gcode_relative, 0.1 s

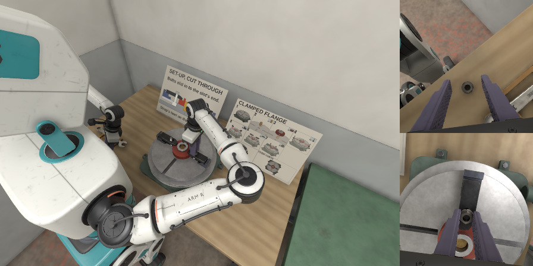R 437 -155 173, 0 0 -100, -99 -12 0, 21. L 208 236 51, -36 18 -91, 44 90 1, 54. Base. Camera 59 -430 862, 53 36 -77, 61 -79 6

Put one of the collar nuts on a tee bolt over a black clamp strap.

T1 G91 G1 X0.0 Y0.0 Z0.0 A0.0 B0.0 C0.0 S29.0
